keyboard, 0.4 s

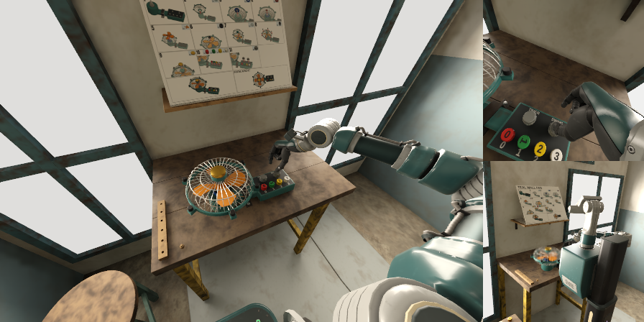R 120 429 466, -31 94 -14, -37 2 93, 21, tips 15 21 124, 15 71 125, 6 43 74, -10 40 66, -22 39 60. Base. Head -21 43. Camera 497, -1 66 75, 100 2 0

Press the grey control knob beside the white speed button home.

> d1 r1 s1 x1 thumb 2 0 0
